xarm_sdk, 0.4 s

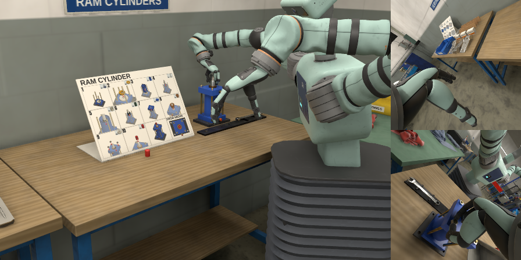R 423 -519 157, 0 0 -100, -67 74 0, 4, tips 15 26 90, 15 50 92, 6 37 56. L 328 436 308, 0 0 -100, -94 -35 0, 81, tips 13 10 103, 18 -89 104, 3 -90 105. Base. Camera 346 1295 576, 8 -94 -33, -100 -9 1
right.set_servo_cartesian([422.8, -518.5, 157.4, 179.8, -0.2, -138.1])
right.set_gripper_position(47)
right.move_thumb(14.8, 26.2, 90.2)
right.move_index(15.1, 49.7, 91.9)
right.move_middle(5.7, 36.9, 55.7)
left.set_servo_cartesian([328.4, 436.1, 308.3, -179.9, 0.0, -69.7])
left.set_gripper_position(850)
left.move_thumb(12.7, 10.3, 103.3)
left.move_index(17.8, -89.0, 104.3)
left.move_middle(3.4, -89.5, 105.2)
base.move(0.0, 0.0, 0.0)

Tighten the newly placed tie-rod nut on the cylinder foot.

right.set_servo_cartesian([423.8, -518.1, 156.8, 179.8, -0.1, -138.0])
right.set_gripper_position(6)
right.move_thumb(15.8, 29.2, 89.2)
right.move_index(16.1, 45.7, 89.9)
right.move_middle(5.7, 36.7, 56.7)
left.set_servo_cartesian([328.3, 435.8, 308.5, -179.8, 0.1, -69.7])
base.move(0.0, 0.1, 0.0)
